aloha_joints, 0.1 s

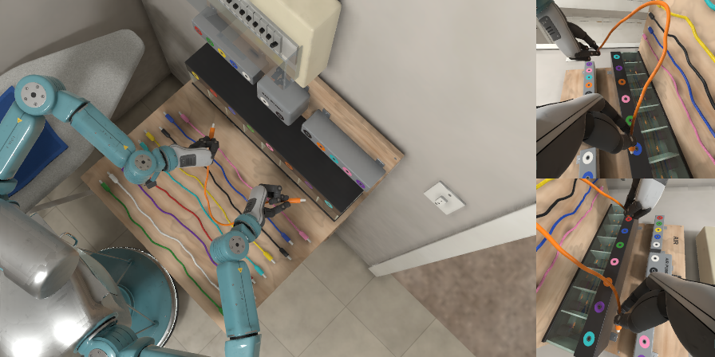R joints 132 59 -108 116 50 -53 6, 631 -267 206, 65 -44 -62, 60 80 6, 0, tips 15 37 125, 17 53 126, 6 44 67. L joints 124 15 -106 106 39 -66 37, 613 -6 156, 69 33 -64, -51 85 -11, 0, tips 14 -38 125, 16 -55 126, 6 -44 68. Torso joints 192. Base. Camera 419 -418 1486, 17 17 -97, 71 -71 0
[2.167, 0.265, -1.856, 1.856, 0.681, -1.144, 0.652, 0.00, 0.014, -0.038, 0.125, 0.016, -0.055, 0.126, 0.006, -0.044, 0.068, 2.298, 1.022, -1.880, 2.029, 0.876, -0.918, 0.103, 0.00, 0.015, 0.037, 0.125, 0.017, 0.053, 0.126, 0.006, 0.044, 0.067, 0.192, 0.000, 0.000, 0.000]

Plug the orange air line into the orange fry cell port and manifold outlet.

[2.160, 0.181, -1.836, 1.765, 0.687, -1.028, 0.603, 0.00, 0.016, -0.046, 0.123, 0.018, -0.044, 0.123, 0.006, -0.044, 0.068, 2.349, 1.038, -1.863, 1.952, 1.087, -0.786, -0.147, 0.00, 0.016, 0.046, 0.122, 0.018, 0.044, 0.123, 0.006, 0.044, 0.068, 0.191, 0.000, 0.000, 0.000]
